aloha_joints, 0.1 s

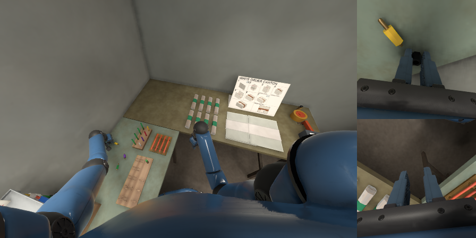R joints -4 -3 115 0 -112 -19, 407 -191 145, 0 0 -100, -40 92 0, 28. L joints 25 33 39 3 -55 -8, 616 452 17, 28 9 -95, -31 95 0, 18. Torso joints 785. Base. Camera 102 -14 901, 58 -11 -81, -19 -98 0
[0.430, 0.579, 0.673, 0.046, -0.952, -0.135, 0.20, -0.077, -0.050, 2.003, -0.001, -1.952, -0.337, 0.30, 0.785, 0.000, 0.000, 0.000]

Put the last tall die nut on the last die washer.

[0.430, 0.566, 0.702, 0.046, -0.968, -0.135, 0.08, -0.077, -0.051, 2.003, -0.001, -1.952, -0.337, 0.30, 0.785, 0.000, 0.000, 0.000]
